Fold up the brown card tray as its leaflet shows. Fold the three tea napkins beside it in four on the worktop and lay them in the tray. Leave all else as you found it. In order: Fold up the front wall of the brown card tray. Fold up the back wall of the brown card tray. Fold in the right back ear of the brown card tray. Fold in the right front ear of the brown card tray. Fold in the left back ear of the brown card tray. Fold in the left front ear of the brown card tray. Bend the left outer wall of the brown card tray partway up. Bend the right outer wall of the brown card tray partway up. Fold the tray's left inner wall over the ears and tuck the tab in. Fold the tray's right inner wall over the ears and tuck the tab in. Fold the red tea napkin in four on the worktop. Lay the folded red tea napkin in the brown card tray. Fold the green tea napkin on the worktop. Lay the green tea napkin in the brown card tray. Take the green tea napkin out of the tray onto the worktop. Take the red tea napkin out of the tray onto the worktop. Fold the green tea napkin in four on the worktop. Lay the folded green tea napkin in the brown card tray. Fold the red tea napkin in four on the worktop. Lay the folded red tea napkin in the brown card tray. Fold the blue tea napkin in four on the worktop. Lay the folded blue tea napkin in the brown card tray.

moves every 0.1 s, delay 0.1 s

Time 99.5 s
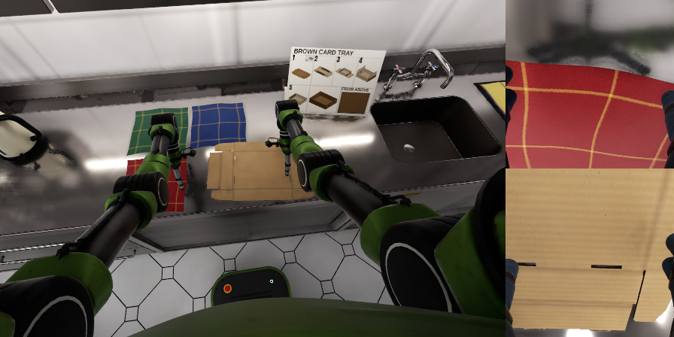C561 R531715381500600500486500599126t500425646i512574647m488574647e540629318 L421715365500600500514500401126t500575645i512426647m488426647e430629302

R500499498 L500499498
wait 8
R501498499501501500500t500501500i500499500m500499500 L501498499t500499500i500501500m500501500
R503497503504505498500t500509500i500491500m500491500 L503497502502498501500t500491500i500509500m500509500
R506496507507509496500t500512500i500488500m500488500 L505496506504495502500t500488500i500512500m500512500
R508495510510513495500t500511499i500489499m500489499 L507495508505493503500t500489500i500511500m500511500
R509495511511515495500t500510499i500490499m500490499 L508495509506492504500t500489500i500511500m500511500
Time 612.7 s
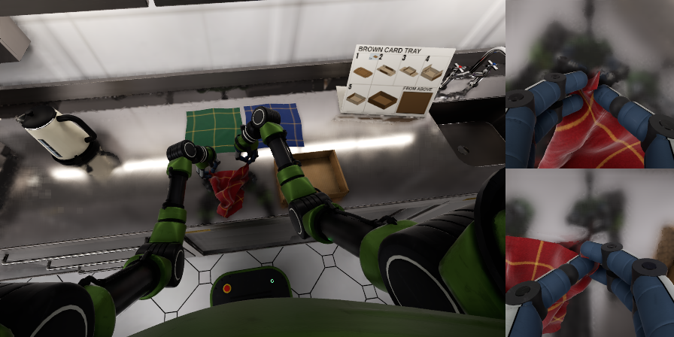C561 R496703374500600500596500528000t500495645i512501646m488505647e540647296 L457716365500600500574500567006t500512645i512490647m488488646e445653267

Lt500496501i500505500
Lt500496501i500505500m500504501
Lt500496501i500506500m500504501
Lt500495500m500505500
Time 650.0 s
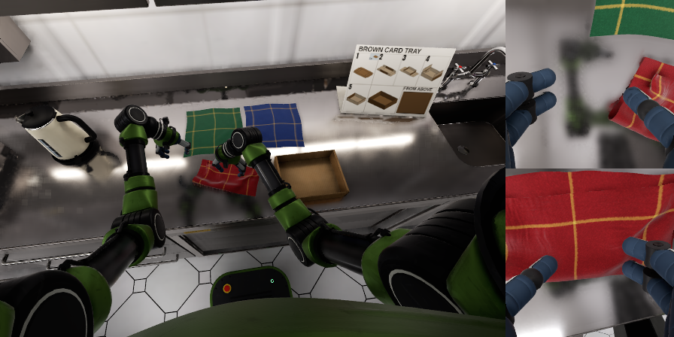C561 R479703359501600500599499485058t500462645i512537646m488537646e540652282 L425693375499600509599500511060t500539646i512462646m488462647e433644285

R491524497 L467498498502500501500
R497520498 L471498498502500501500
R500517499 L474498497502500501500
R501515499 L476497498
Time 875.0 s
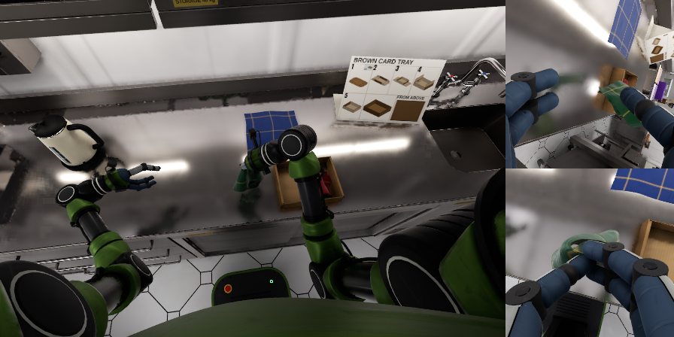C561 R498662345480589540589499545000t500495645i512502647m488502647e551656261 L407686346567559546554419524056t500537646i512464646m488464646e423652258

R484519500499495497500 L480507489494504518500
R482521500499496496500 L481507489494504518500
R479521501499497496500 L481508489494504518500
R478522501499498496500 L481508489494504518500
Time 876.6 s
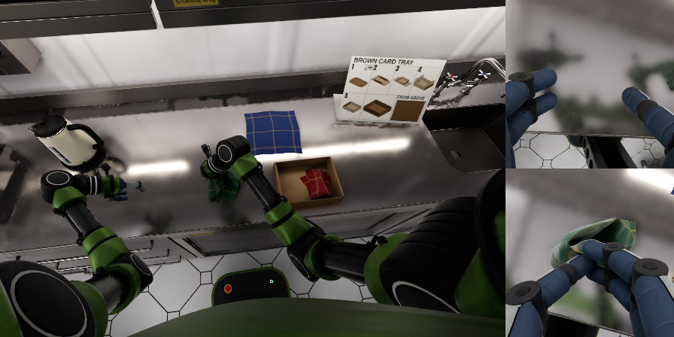C561 R463691351490594533585491551000t500495645i512502647m488502647e538653274 L386700334515596522594479526058t500538646i512463646m488464646e423652258

R469526507498502499500 L493510495498502510500
R470526506 L494510495498501509500
R472525506498502500500 L495509496499501508500
R473525505499502500500 L496509496498501508500
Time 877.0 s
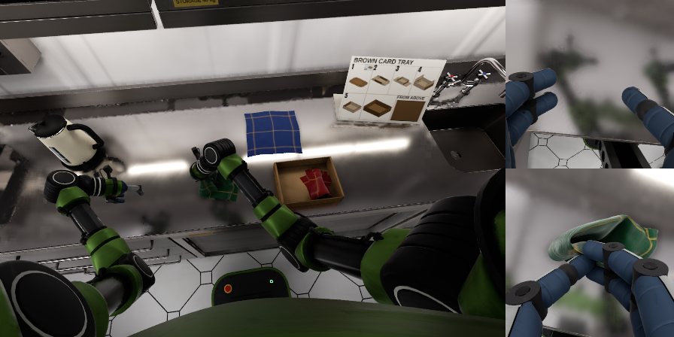C561 R453700353492595531586490550000t500495645i512502647m488502647e532651279 L383704333505598519596490525058t500538646i512463646m488464646e424652257

R476523505499502500500 L496508496499501508500
R478522504 L497508497499501507500
R479520505499501500500 L498505497499500505500
R481519504499501500500
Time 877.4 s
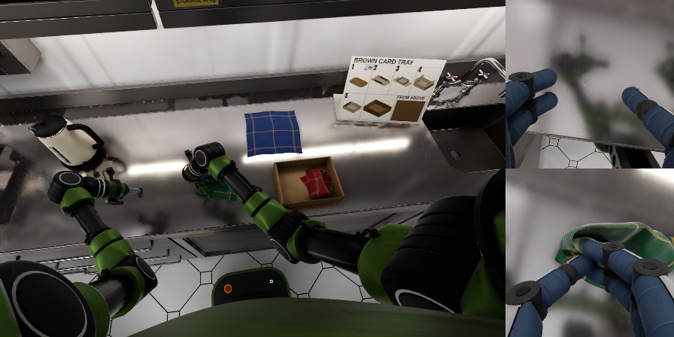C561 R446707355494595530587491548000t500495645i512502647m488502647e526648284 L381707332498598518597498524058t500538646i512463646m488464646e426653256

R482518504498501500500
R483517503
R485516503498501501500
R486515503
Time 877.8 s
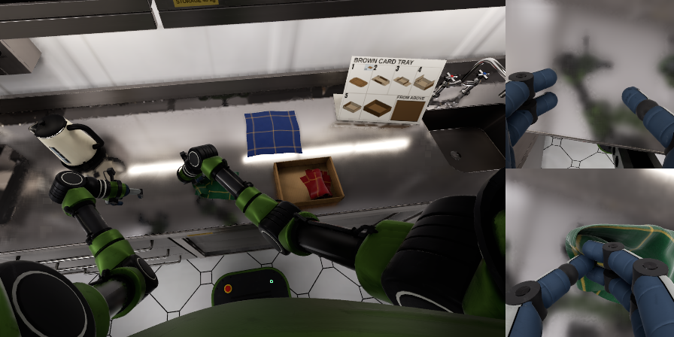C561 R440713356494596529588491547000t500495645i512503647m488502647e520644288 L381707332496598517597500524058t500538646i512463646m488464646e427653256

R487514503499501501500
R488513503499501501500
R489513502
R489512502499501501500
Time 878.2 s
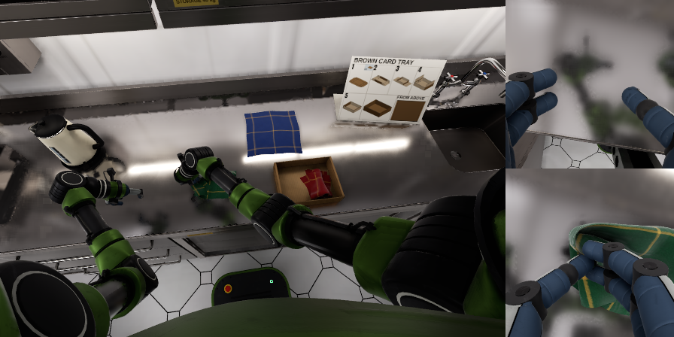C561 R435718357494596527588493546000t500495645i512503647m488502647e515640292 L381707331496598517597500524058t500538646i512463646m488464646e427653256

R490512502499501501500
R491510502499501501500
R494507501
hold
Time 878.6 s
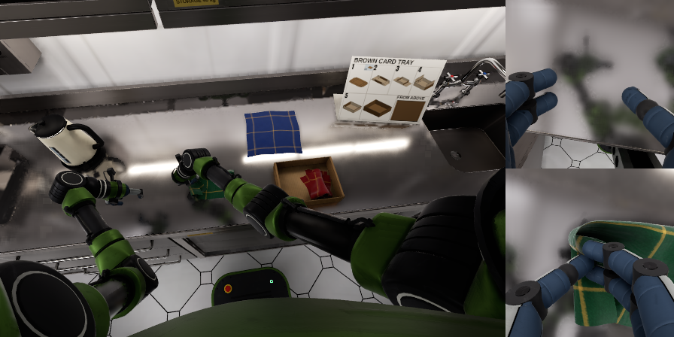C561 R432722358493596526589494545000t500495645i512503647m488502647e510636296 L381707331496598517597500524058t500538646i512463646m488464646e427653256

hold
hold
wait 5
L501502499
R501498499e501507499 L501506499e499506501
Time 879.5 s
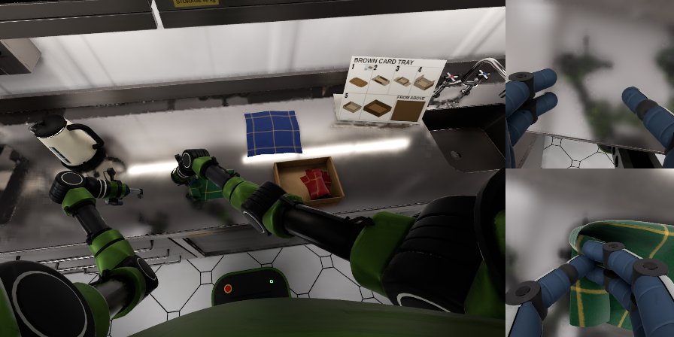C561 R431723358493596526589494545000t500495645i512503647m488502647e509634297 L381707331496598517597500524058t500538646i512463646m488464646e427653256

Re503516497 L501511499e499511501
Re506524495 L501516499e499517501
Re506529494 L501519499e499521501
Re506531494 L501522499e499524501
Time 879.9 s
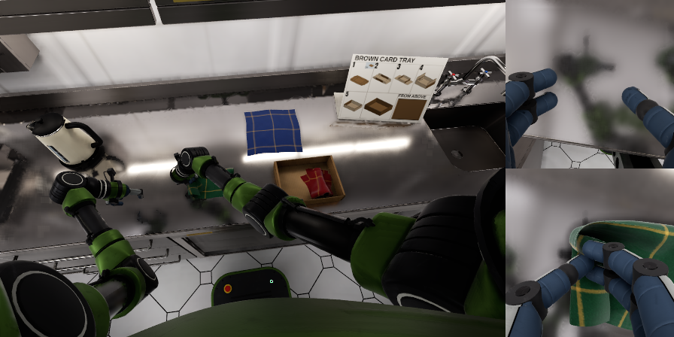C562 R429718356493596526589494545000t500495645i512503647m488502647e508633293 L379706329496598517597500524058t500538646i512463646m488464646e424651253

Re506532495 L501524499e499526501
Re505532496 L501525499e499527501
Re504530497 L501525499e499526501
Re503528498 L501524499e499525501
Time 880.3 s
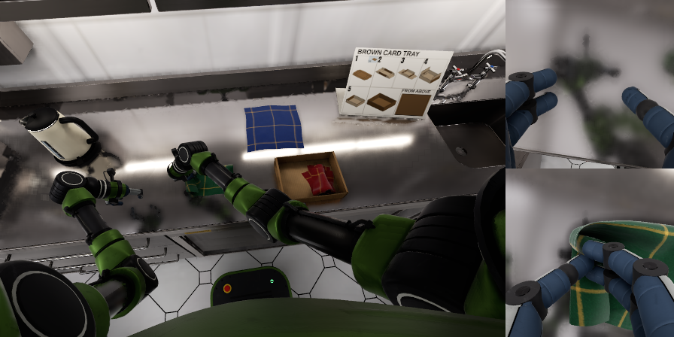C561 R435713359493596526589494545000t500495645i512503647m488502647e516639293 L385710332496598517597500524058t500538646i512463646m488464646e431654256

Re502524499 L501521500e499522501
R502500499e501519499 L502517500e499518501
Re500513500 L502512500e499513501
L501507499e499508501
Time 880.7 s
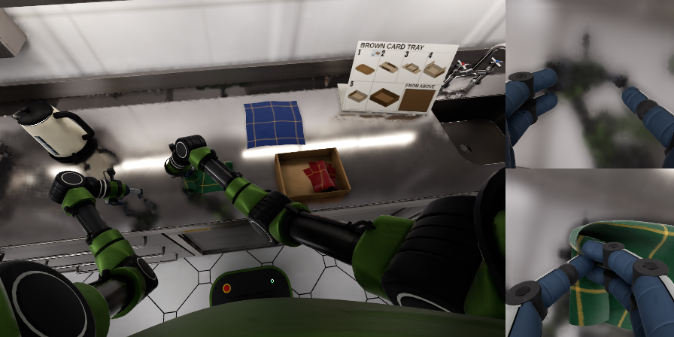C562 R434705356493596526590494544000t500495645i512503647m488502647e515639289 L384708330496598517597500523058t500538646i512463646m488464646e428653254

R501499499
hold
L501500499
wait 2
R500495499499503500500 L501498499
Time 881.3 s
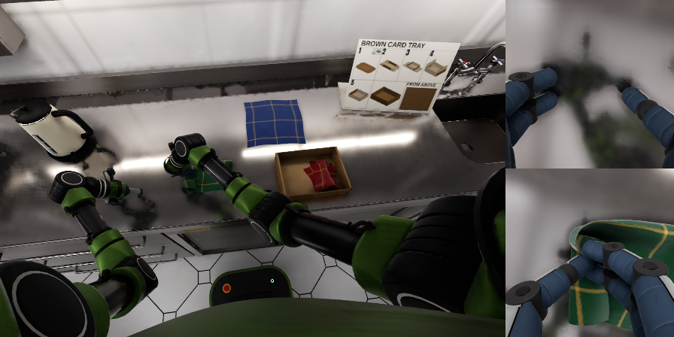C561 R433702358493596526589494544000t500495645i512503647m488502647e515639291 L383707332496598517597500523058t500538646i512463646m488464646e428653256

R499490499498506501500 L501497500
R498485500497509501500 L501496500
R497483500496511501500 L501496500501500500500
R497483500496512502500 L501496500
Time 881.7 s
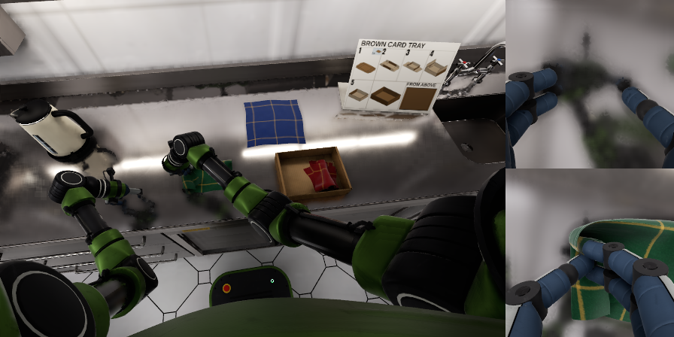C561 R433700358494597524592496539000t500495645i512503647m488502647e515638291 L383706332496598517597500523058t500538646i512463646m488464646e428653256

R496482500496512502500 L501496500
R496483500496513503500 L501495500501500501500
R495483500496514503500 L501494500
R494485500496516503500 L501494500501499501500
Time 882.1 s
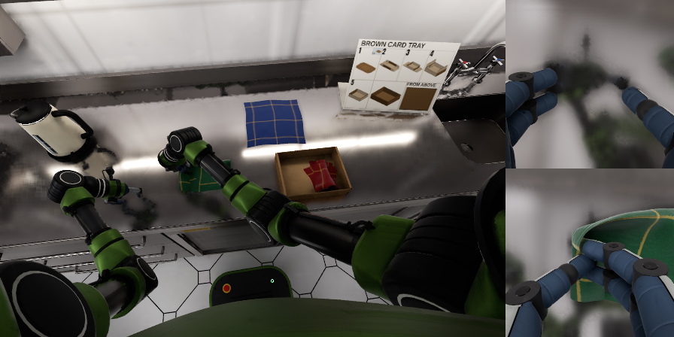C561 R431694359495598521596499526000t500495645i512503647m488501646e514638292 L383705332496598518597500523058t500538646i512463646m488464646e428653256

R493487500496517504500 L501494500
R492491500496518505500 L501494501501499500500
R490495500496519506500 L501494501
R489498500496521507500 L501493501502500500500
